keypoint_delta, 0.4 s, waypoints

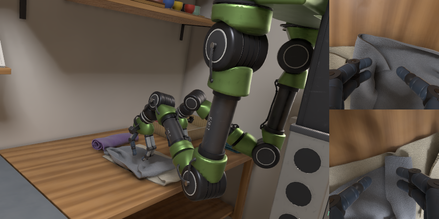R 106 453 1234, 0 100 -1, 69 0 -72, 39, tips 0 -29 146, 12 28 147, -12 28 147. L -36 453 1088, 0 100 0, -80 0 60, 39, tips 0 29 146, 12 -28 147, -12 -28 147. Base. Camera 533, 3 23 97, 99 -13 0

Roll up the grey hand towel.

R545482463498499502492502509t500501500i500499500m500499500 L553482468496498503489503509t500499500i500501500m500501500 B500500500
